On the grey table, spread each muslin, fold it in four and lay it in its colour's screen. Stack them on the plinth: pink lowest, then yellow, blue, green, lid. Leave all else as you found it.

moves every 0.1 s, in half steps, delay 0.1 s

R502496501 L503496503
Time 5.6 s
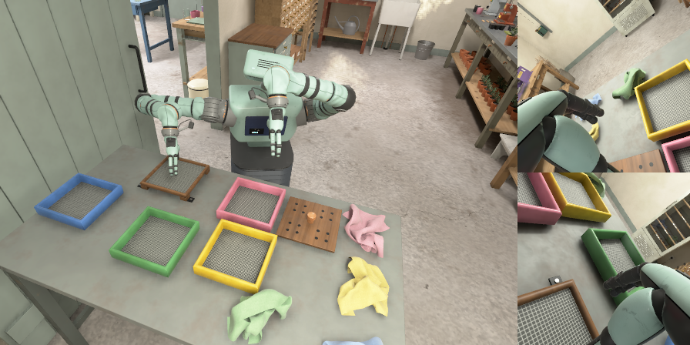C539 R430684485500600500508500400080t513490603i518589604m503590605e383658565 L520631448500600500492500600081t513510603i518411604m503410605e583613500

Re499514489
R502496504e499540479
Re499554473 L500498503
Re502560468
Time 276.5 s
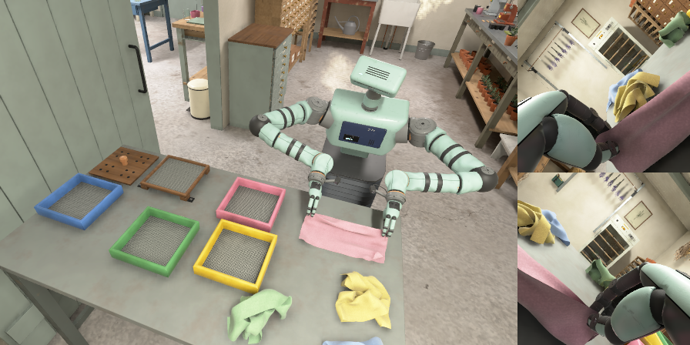C539 R559698440483586452471449419000t514535603i518547604m504545604e512656520 L620699419483586452529551581000t513464603i517454605m503455604e709664454

R514530540492500504500 L513528539492500504500e503530505
R514526537493500502500 L512526536493500502500e503532505
R512518533493500502500 L512520533494500501500e501526506
R510514529 L510514529494500501500e502522504
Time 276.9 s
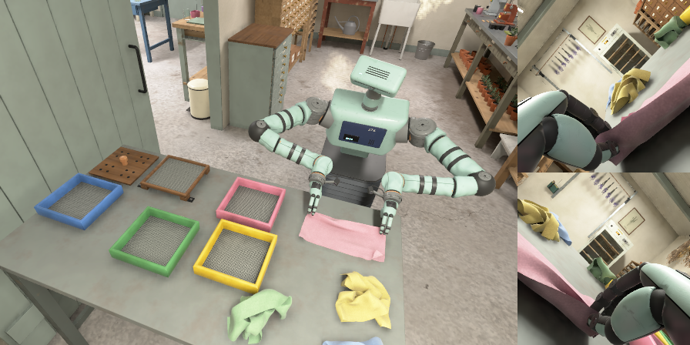C539 R563706449481582446472443422000t514535603i518547605m504545604e511665521 L623706428481583447528556578000t513464603i517454605m503455604e711671455

R508508522497500500500 L508506522496500502500e499516504
R506504515497500500500 L505504517e499510502
R502500510 L502500510
L502498504498500499500
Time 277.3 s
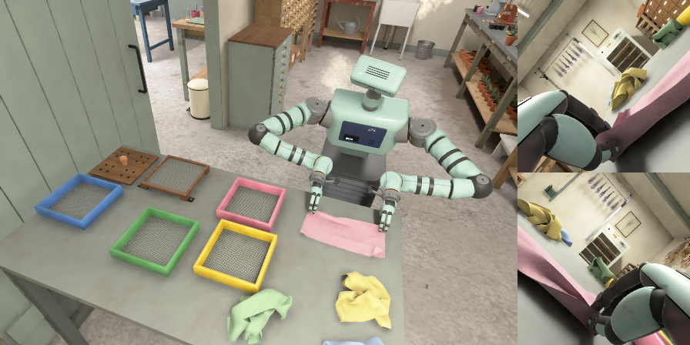C539 R564708452481581444473441424000t514535603i518547605m504545604e511667521 L624708431480581445527558576000t513464603i517454605m503455604e711673456

hold
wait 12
Rt500502499i499497499m500502500 Lt501497498i500504498m500499500
Rt499493501i499505500m500508501 Lt500507501i501495500m500492501
Rt499487502i500510501m500512502 Lt500514501i501489500m500488501
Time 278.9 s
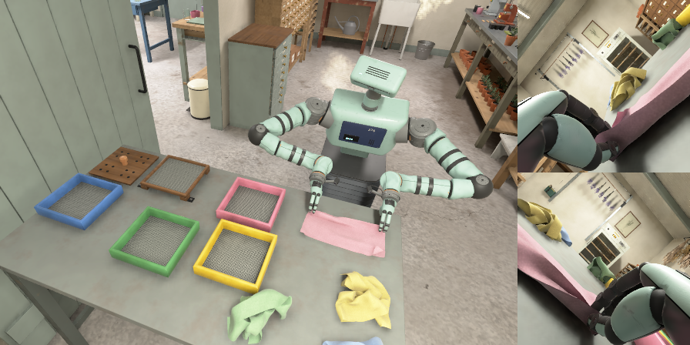C539 R564708453481581444473441424000t514534603i518547605m504546604e511667522 L624708432481581445527559576000t513465603i517454605m503455604e711673456

Rt499486502i500511501m500511501 Lt500515502i500488501m500489502
Rt500491501 Lt500510501m500493501
Ri500503500 Li500497500
Rt500499500
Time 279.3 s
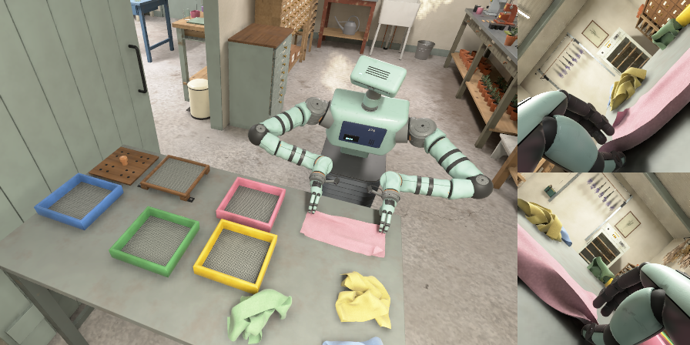C539 R564708453481581444473441424022t513522604i518557605m504557605e511667522 L624708432481581445527559576022t513478604i518443605m503443605e711673456

hold
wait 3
R504494508502500501500 L502494510
R505490517 L506490518503498500500
R507486526503500500500 L508486525504498501500
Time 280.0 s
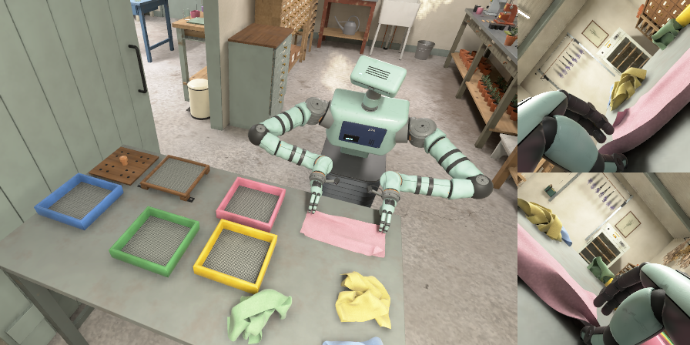C539 R565708454481581445473442423024t513521604i518558605m504558605e511667522 L625708433481581445527558576024t513479604i518443605m503442605e711674456

R509480530507500498500 L509480530506500499500
R510470526515500497500e498470499 L509470528515500494500
R508460519523500493500 L506460521523500490500
R506458512526496493500 L504458511524506489500
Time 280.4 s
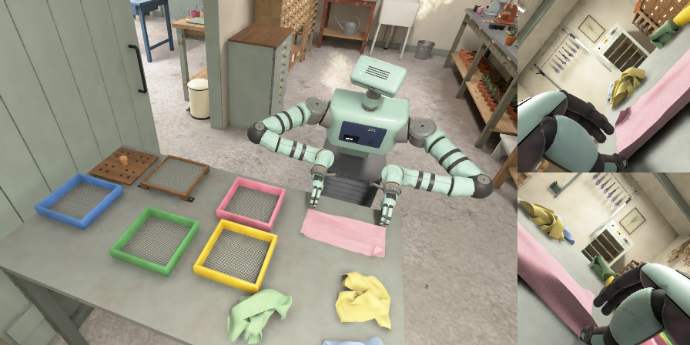C539 R566704459482585450472447420024t513521604i518558605m504558605e510665522 L626704438482585450528553580024t513479604i518443605m503442605e712672456

R502462507525488495500 L501460506524512489500
R500466497523480498500 L497466497520520488500e521444506
R499470489521474499500 L495472491516528487500
R497474485520470501500 L496474486514530489500
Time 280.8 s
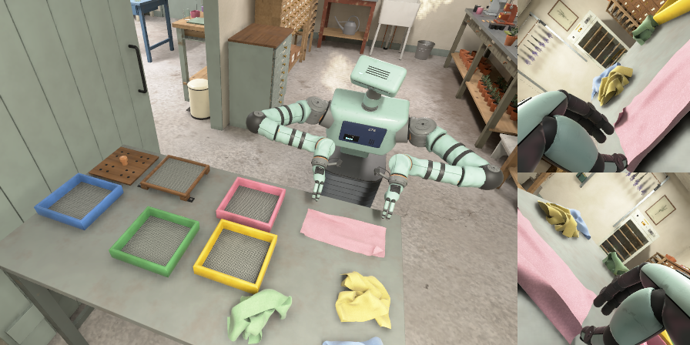C539 R567696460490594467480466408024t513521604i518558605m504558605e508651527 L626696439487594469542534584024t513479604i518443605m503442605e716658457

R497476485518468500500 L494474485516530490500
R497474485518468500500 L494474485514530489500
R497476485518470500500 L494474485513530490500
R497474485518470500500 L494476485514530489500
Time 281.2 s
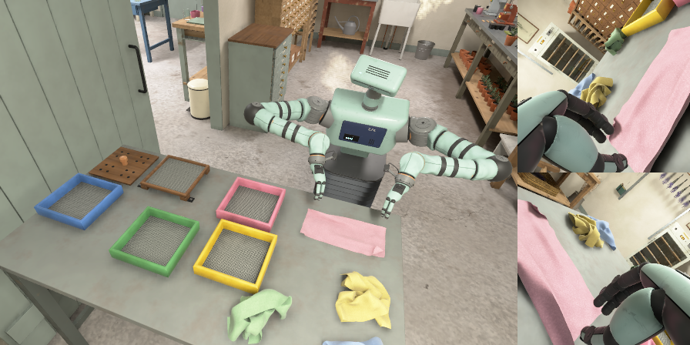C539 R566691457496598480503480402024t513521604i518558605m504558605e506646532 L625691436490598482563520575024t513479604i518443605m503442605e719652459

R497474485518470500500 L493476487514530489500
R497476485518470500500 L493474487514530489500
R499476486517470501500 L494476488513530490500
R499480489514476501500 L495480491511524493500
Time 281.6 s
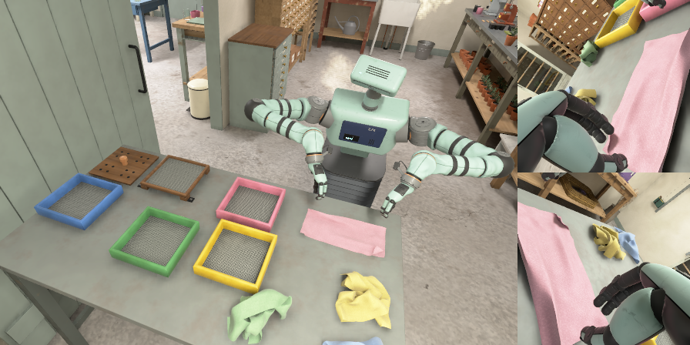C539 R566687454499600492522493403024t513521604i518558605m504558605e507644532 L624687433496600493578507562024t513479604i518443605m503442605e718650458

R499486494510484500500 L497486495508516493500
R500492500
L500494503500502500500
R500496503500500500500
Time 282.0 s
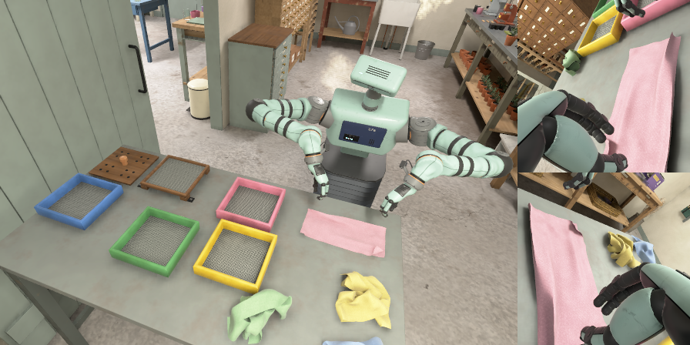C539 R565685452499600500535500406024t513521604i518558605m504558605e508643529 L623685432500600500586500552024t513479604i518443605m503442605e716649457

L502498501500500500500
hold
R503500500500498500500t500497500i500503500m500503500 L499498502t500497500i500502500m500503500
R510504498500492500500t500491500i500508500m500508500 L496502499500496500500t500495500i500504500m500505500
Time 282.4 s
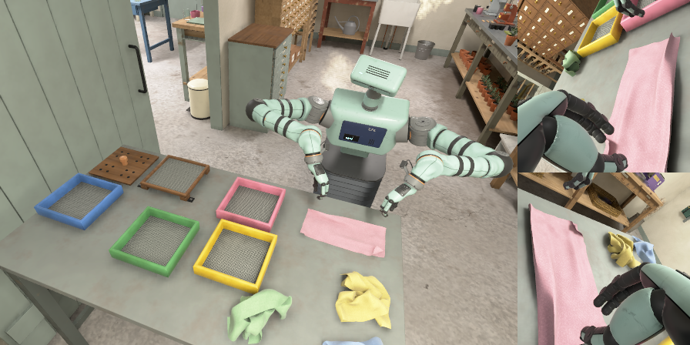C539 R565684452499600500535500406024t513521604i518558605m504558605e508643529 L623685432500600500586500551024t513479604i518443605m503442605e716649457

R519508495500484500500t500486500i500514500m500513500 L492508494500492500500m500505500
R530516491500474500500 L489516488500488500500t500496500i500504500m500506500
R540522489500466500500i500507500m500507500 L486522486500486500500t500496500i500504500
R541522487498464499500 L484524485500484500500i500504500
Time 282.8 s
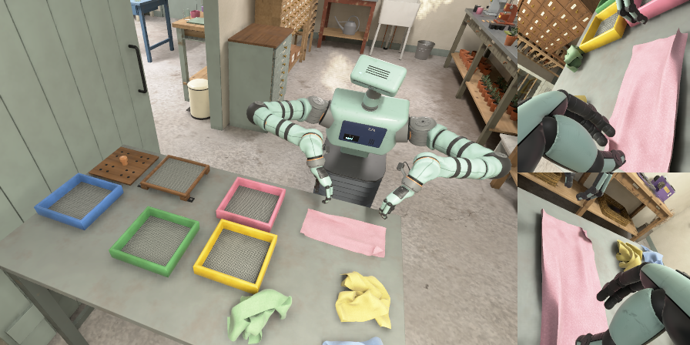C539 R570688450499600500549501413049t513509605i518570605m504570605e510647524 L621688429500600500582500557014t513474604i518447605m503448606e712651456

R543522488498464499500 L484522485500484500500t500497499i500502499m500502499
R543524488500464500500 L484522485497484500500t500499500i500501500m500501500
R543524488500464500500 L484522485497484500500t500497499i500501499m500501499
R543522488498464499500 L484524485500484500500t500493498i500504499m500502499
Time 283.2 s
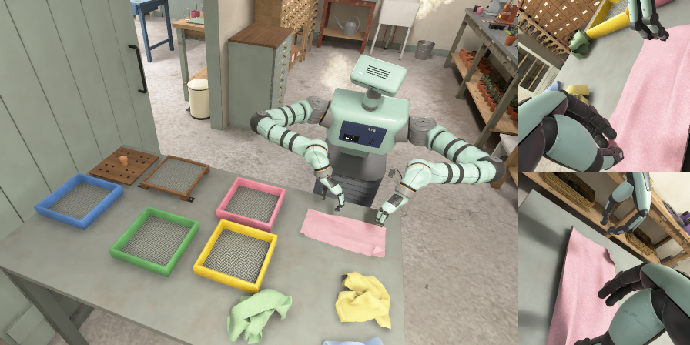C539 R579693447500600500569501428052t513507604i518571605m504572605e514652518 L618693426500600500575500566008t513471604i518450604m503451605e709653454

R540524489498464499500 L483522486500484500500t501488496i499508498m500504498
R540524489500464500500 L484522485500484500500t500502501i500497501m500499501
R540524489500466500500e539524462 L484524485500486500500t500500501i500499500m500500501
R533526491499474502500 L488526490497490500500t499507502i500496501m500497501
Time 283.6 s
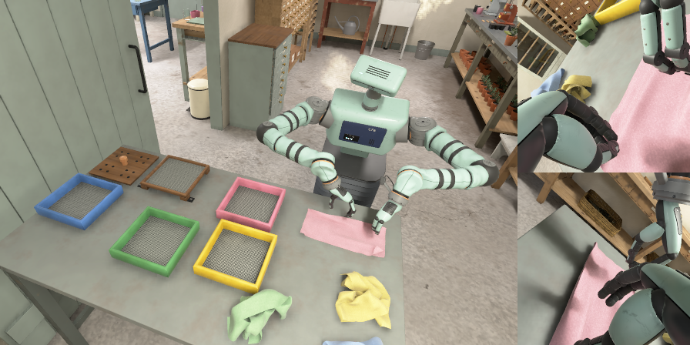C539 R588699444500600501586500450052t513507604i518571605m504572605e521659510 L614699422500600501567499574000t513464602i517454604m503453604e703655452

R521528494499482502500 L491528495i500499501
R514528499500488500500 L493530497500500500500
R511528499498490499500 L493528497
R507524501 L495520496
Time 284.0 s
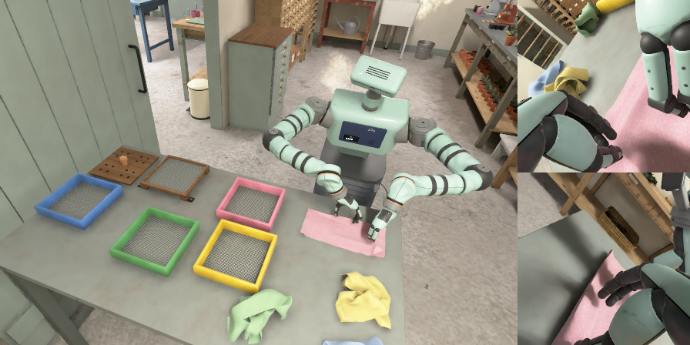C539 R593706442499600500594501465052t513507604i518571605m504572605e527665505 L611707420500600501564499577008t513471604i518450605m503450605e700660451

R502516501500498500500 L500512497
R500508503 L503504500
R500506503 L502500501
hold
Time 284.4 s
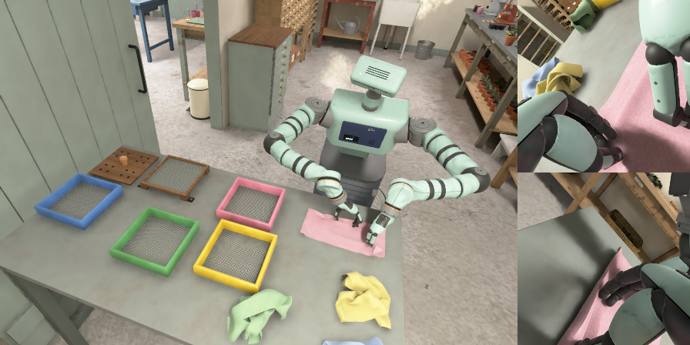C539 R594710441500600500594501467052t512507604i518571605m504572605e527667505 L611710419500600500564500577008t513471604i518450605m503450605e699662451

L500498500
L500498500
hold
hold
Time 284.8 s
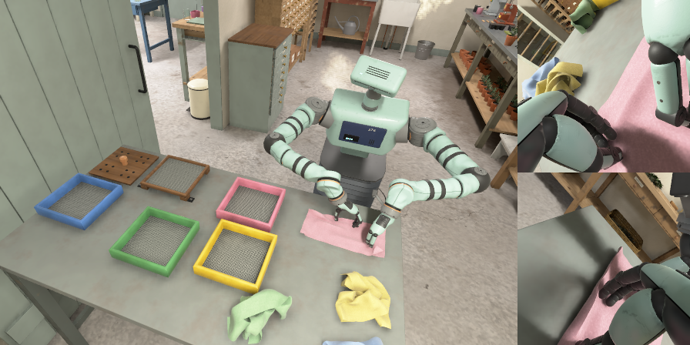C539 R594710441500600500594500467052t512507604i518571605m504572605e527667505 L611710418500600500564500577008t513471604i518450605m503450605e699662451

Rt501500500 L503496497
L507496488
L509498479
L512498476
L513496474
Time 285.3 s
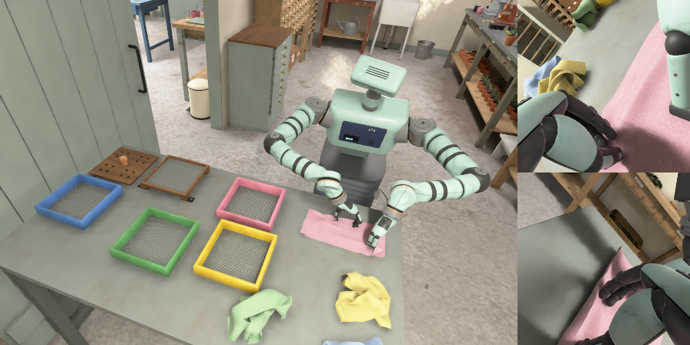C539 R594710441500600500594500467052t512507604i518571605m504572605e527667505 L612710415500600500564500577008t512471604i518450605m503450605e700662451

L513496474
L511498473e497498500
L511498473497498500500
L513496474
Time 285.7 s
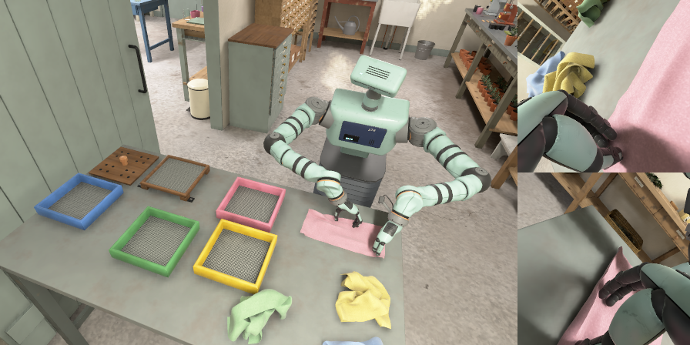C539 R594710441500600500594500467052t513507604i518571605m504572605e527667505 L615710409500600501564500577008t512471604i518450605m503450605e700662451

Rm499501501 L513498474500500500500
L513498474
L513498474
L512494476
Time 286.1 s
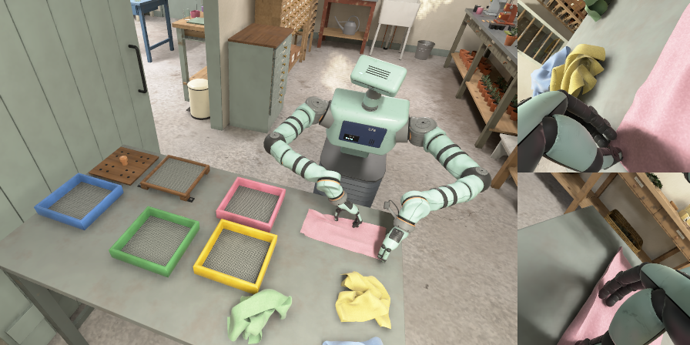C539 R594710441500600500594500467052t513507604i518571605m503572605e527667505 L618710403500600500563500577008t512471604i518450605m503450605e701662452

Rt501501501 L509490479
L504478485
Rm500501500 L498468493
L492468504500510500500
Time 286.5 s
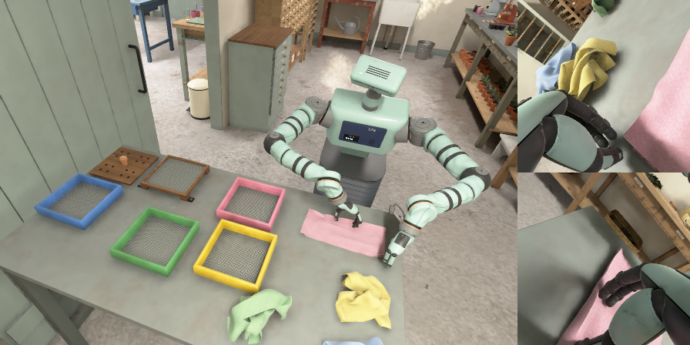C539 R594710441500600500594500467052t513507605i518571605m503572606e527667505 L619708398500600500563500577008t512471604i518450605m503450605e700662451

Rt500502500i500498500m500498500 L488474511500520500500
Rt500507500i500494500m500496500 L486480517498526499500
Rt501512498i500491499m500495499 L484482520499530502500
Rm500495499 L482482522499532502500
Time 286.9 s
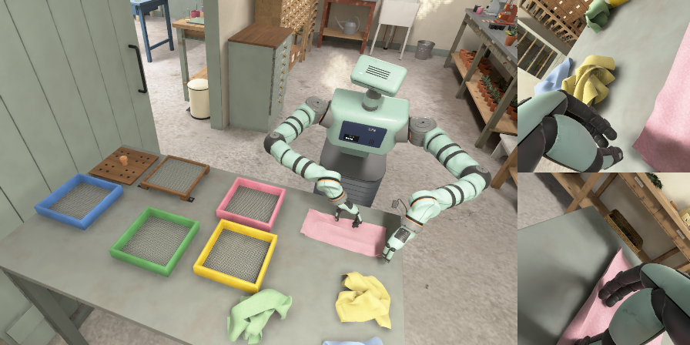C539 R594710441500600500594500467046t513510605i518568605m503570605e527667505 L617702400500600500575500566008t512471604i518450605m503450605e699660451

Rt500507499i500494500m500494500 L484482523500534500500
Rt500502500i500496500m500495500 L484482523500534500500
Rm500496500 L485484521500532500500
Rt500499500m500497500 L488488518500524500500
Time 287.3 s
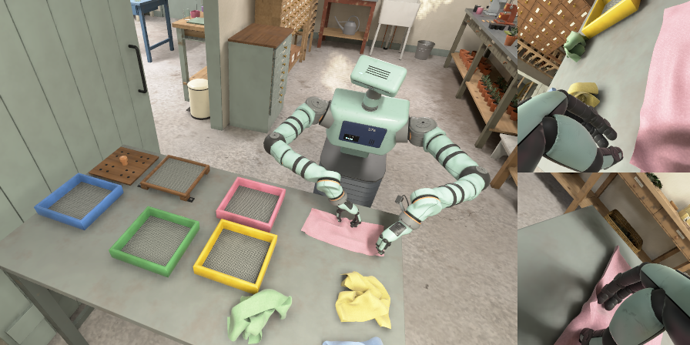C539 R594711441500600500594500467032t513519604i518562605m503564605e527667505 L614700404500600499588501548008t512471604i518450605m503450605e698661451

Rm500497500 L490490512500516500500
L495494506500508500500
Rt500499500 L499496504
hold
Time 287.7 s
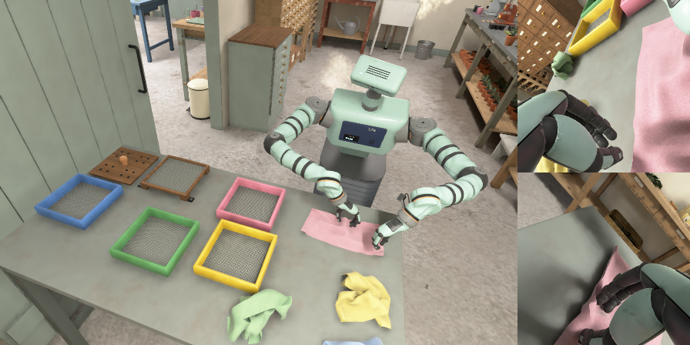C539 R594711441500600500594500467030t513518604i518561605m503561605e527667505 L611698406500600499593500536008t512471604i518450605m503450605e697661451

Rt500498500
L499498502500502500500t500504500i500497500m500496500
L489498507501508498500t500509500i500491500m500491500
L480500512501516498500t500514500i500486500m500487500
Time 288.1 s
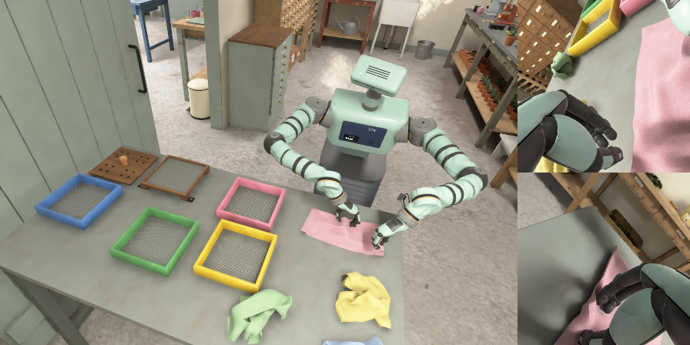C539 R594711441500600500594500467031t513517604i518561605m503561605e527667505 L611698407500600499594500535009t512471604i518450605m503450605e697661451

Ri500500501 L471502517500526500500t500517500i500482500m500483500
L463502524500532500500t500515500i500485500m500485500
L460502524500534500500
L458502523500536500500
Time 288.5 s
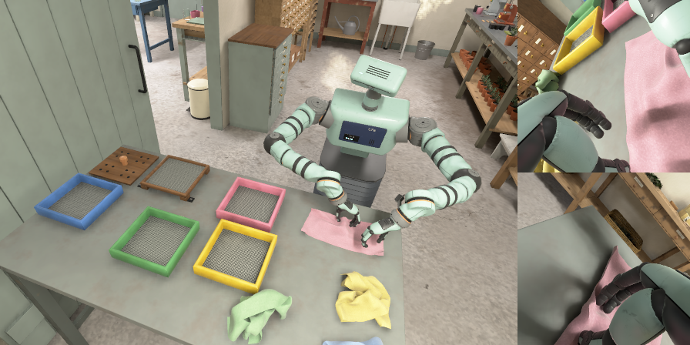C539 R594710441500600500594500467031t513516604i518560605m503560605e527667505 L604699411500600500599500514046t512490604i518431606m503431605e688664450

L458502523500536500500i500499500m500499500
L460504524500534500500
L461510523500530500500
L464514519500528500500
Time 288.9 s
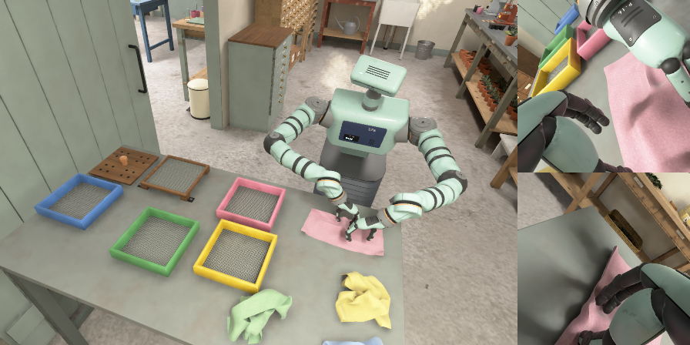C539 R594710441500600500594500467031t513516604i518561606m503560605e527667505 L596700415501600500600499490052t512493604i518428605m503428605e679665450

L465516518500526500500
L468520518499522502500
L476520514499516502500
L485518509500510500500
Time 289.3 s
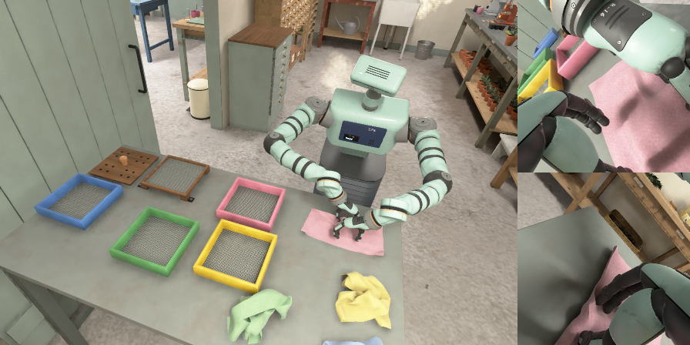C539 R594710441500600500594500467031t513516604i518561606m503560605e527667505 L587705419500600501595500469052t512493604i518428605m503428605e666668452

L493514505
L500508503
L503502503
hold
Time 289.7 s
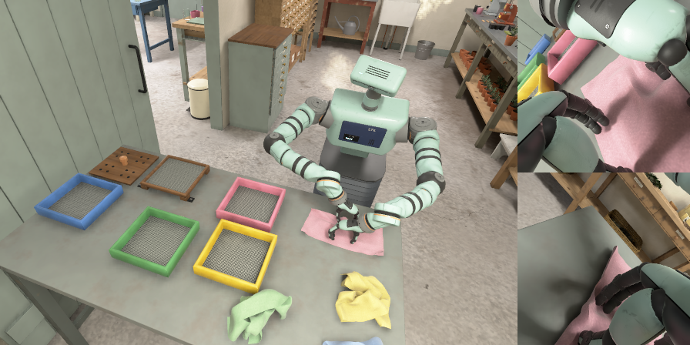C539 R594710441500600500594500467031t513516604i518561606m503560605e527667505 L586708419500600501594500466052t512493604i518428605m503428605e664669453

hold
L502498501
L502502501
L502504504
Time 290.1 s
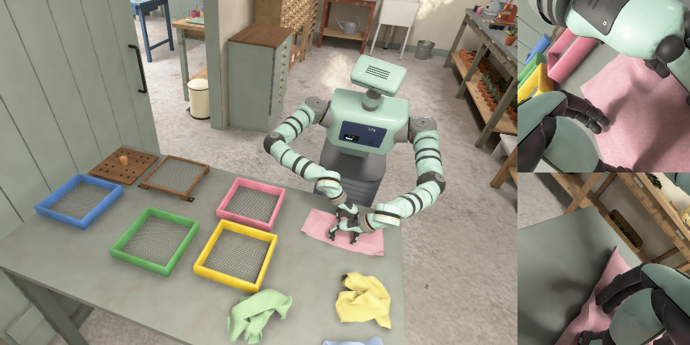C539 R594710441500600500594500467031t513516604i518561606m503560605e527667505 L586709419500600501594500466052t512493604i518428605m503428605e664670453

L502504504497500500500
L502504501
L503502503
L502500504
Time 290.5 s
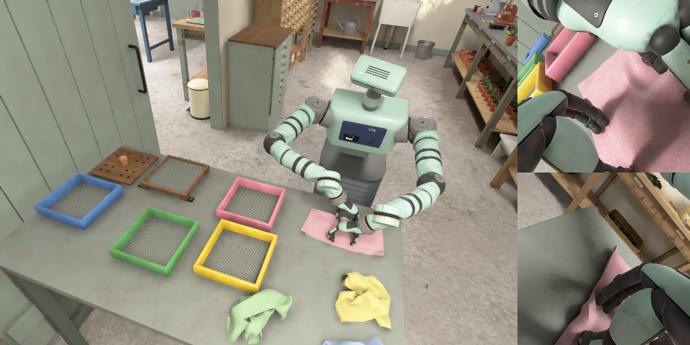C539 R594710441500600500594500467031t513516604i518561606m503560605e527667505 L586710419500600500594500466052t512493604i518428605m503429605e665671453

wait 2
Rt500502500i500499499 L502500501t500496501i500502500m500502501
Rt500506500i500496499m500498500 L502502501t500490501i500508500m500508501
R500502503t500511499i500493499m500496500 Lt500487500i500511500m500512500
Rt501512498i500492498m500496499 L503504503i500512500m500512500
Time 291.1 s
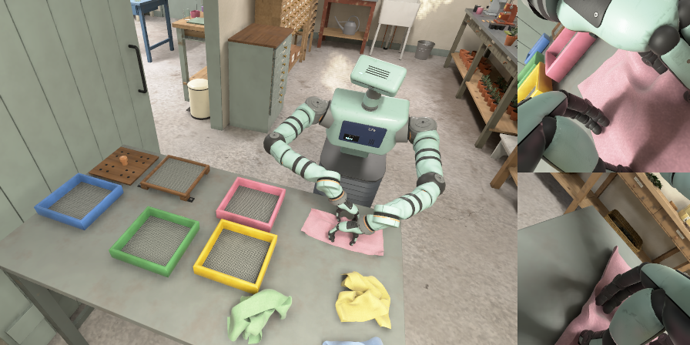C539 R594711442500600500594500467029t513518604i518560605m503560605e527667505 L586710419500600500594500466048t512490605i518430606m503430605e665671453

Rt501511497i500492498m500495499 Lt500489500i500512500m500512500
Rt501508498i500493498m500496499 Lt501498500i500502500m500501500
Rm500496500 Lt501492498i500505498m500502499
Rt500504499i500496500 Lt502486496i500509497m500504498
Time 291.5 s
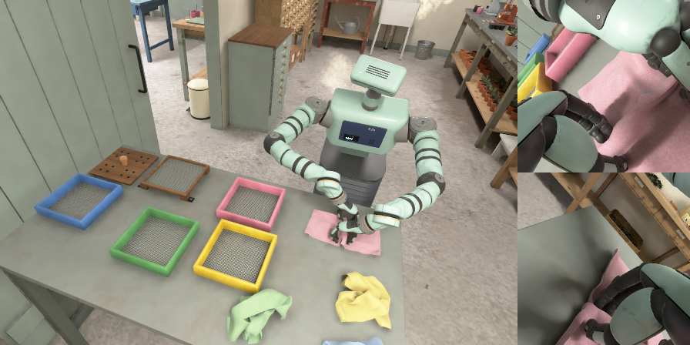C539 R594711442500600500594500467011t514529602i518552603m503555604e527667505 L586710419500600499594500466025t512481605i518443606m503443605e665671453

Rt500504499m500498500 Lt502485496i500510498m500506499
Rt500505499i500497500m500498500
Rt500505499i500496499m500497500
Rt500505499 Lt500496499i500504499m500502500
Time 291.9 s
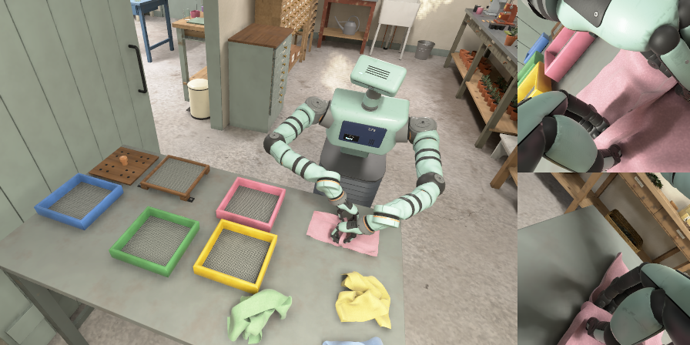C539 R594711442500600500594500467007t513531602i518549604m503551603e527667505 L586711419500600500594500466007t514468602i518450604m503448604e665671453

Rt500505499i500496499 Lt500496499
Rm500498500 Lm500502500
Rt500504499 Lt500495499i500505499
Rt501506499i500495499m500498500 Lm500502500
Rm500498500 Lt500495499
Rt501507498m500497499 Li499505499m500502500
Rt501508498i499494498 Lt500494499
Ri499493498m500496499 Lm500502500
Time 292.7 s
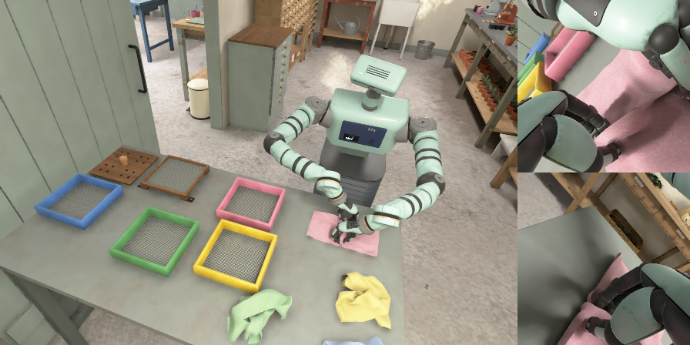C539 R594711442500600500594500467004t513532603i518548604m503549604e527667505 L586711419500600500594500466003t513467602i517452604m503451604e665671453

Li500506498m500502500
Lt501493498i500507498m500503500
Rt501509497i500493498
hold
Rm500497499 Lt501492497m500503499
Rm500496499 Li500508497
hold
R502496501 L503498503
R502488501t501510497i500493498 L503490503500498500500
R502478501 L502478501
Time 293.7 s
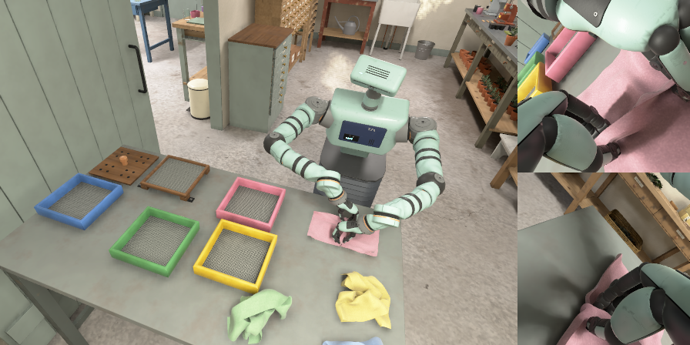C539 R594710442499600500594501467002t513532603i518547605m503547604e527667505 L586710419500600500594500466001t513466603i518452604m503452604e665671453

R503468503i499493497 L503466503i499507498
R502462504t501509497m501497499 L505462504
R502460504t501509497i499492497 L502460504e491476498
R502456504 L502456504e491472498
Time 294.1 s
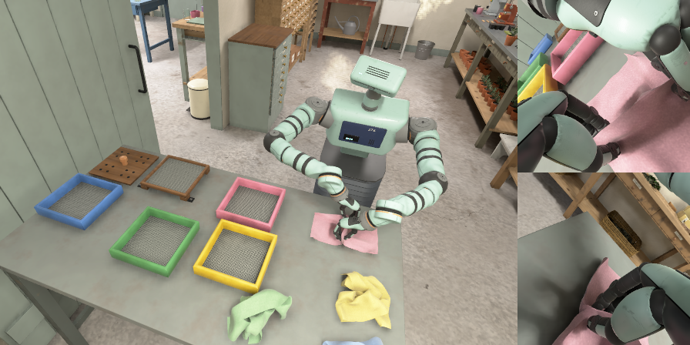C539 R594705442499600500594501467000t513534603i517546604m503546604e527663505 L586705419500600499595500467001t513466603i518453605m503452604e666668452

R502450504 L503450505t501492497m500503499
R502448507m500496499 L504446508
R504446508 L504446508
R502444507 L504446508
